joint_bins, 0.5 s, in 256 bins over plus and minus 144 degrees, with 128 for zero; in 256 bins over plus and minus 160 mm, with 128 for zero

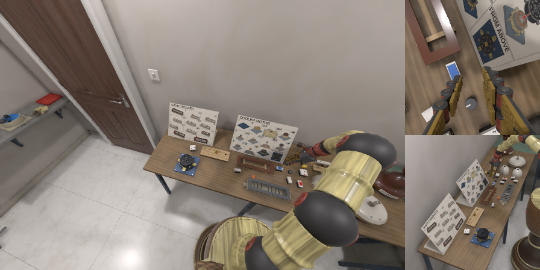R joints 43 37 28 71 25 49 63, 571 -389 98, 18 27 -95, 83 -56 -1, 34. Torso joints 271. Base. Camera 55 190 959, 64 5 -77, 7 -100 0

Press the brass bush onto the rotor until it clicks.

119 125 129 131 120 130 110 65 128 128 128 128
